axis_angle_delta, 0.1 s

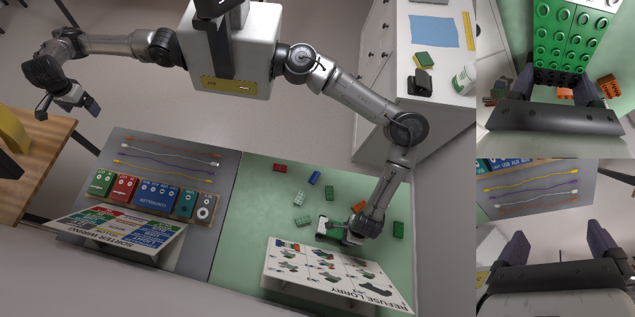R 316 -449 435, 0 0 -100, 0 -100 0, 94. L 445 545 50, 0 0 -100, -100 9 0, 62. Camera 689 231 1110, -40 -16 -90, -23 97 -7

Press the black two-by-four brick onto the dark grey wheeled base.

right position: 0.0 0.0 0.1
left position: 0.1 0.1 0.0; gripper: 8.3
